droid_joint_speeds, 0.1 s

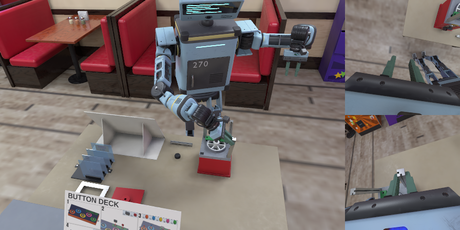R joints 75 15 -53 58 83 -66 -38, 633 -33 251, 19 67 -72, 92 -38 -10, 17. L joints 90 74 -51 119 97 -106 20, 378 369 429, 16 -8 -98, -42 -91 0, 36. Torso joints 500. Base. Camera 1500 -415 1074, -81 10 -58, 16 99 -5

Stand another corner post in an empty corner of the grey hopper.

[-0.28, 0.27, 0.06, 0.58, -0.10, 0.30, -0.02, 0.99, 0.00, 0.00, 0.00, 0.00, 0.00, 0.00, 0.00, 0.68, 0.000, 0.000, 0.000, 0.00]
